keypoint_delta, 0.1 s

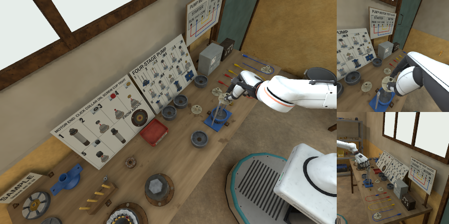R 234 573 442, -32 93 19, 39 -5 92, 5, tips 21 48 177, 22 85 178, 9 63 89, -14 60 80, -31 59 72. Base. Camera 802, -7 84 53, 100 8 0

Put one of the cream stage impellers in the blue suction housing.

R499506500502499504498499496t502520494i503481494m500500500r500500500l501499501
